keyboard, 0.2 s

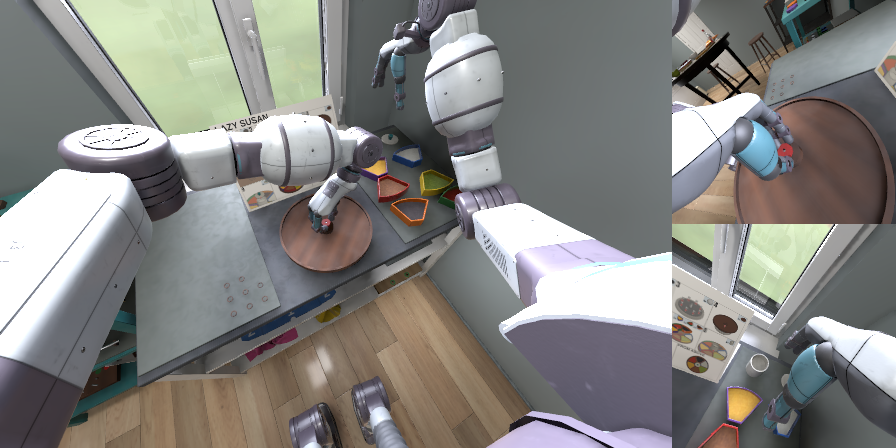R 160 349 715, 1 100 0, -37 1 93, 119, tips 21 -14 152, 30 130 154, 6 130 155. L -32 582 397, -1 100 0, 67 0 74, 20, tips 20 -35 153, 35 -75 156, 8 -75 155. Base. Head -22 56. Camera 672, 0 83 55, 100 0 0

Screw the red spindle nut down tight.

L> z6 thumb 0 4 0 index 0 -5 0 middle 0 -5 0
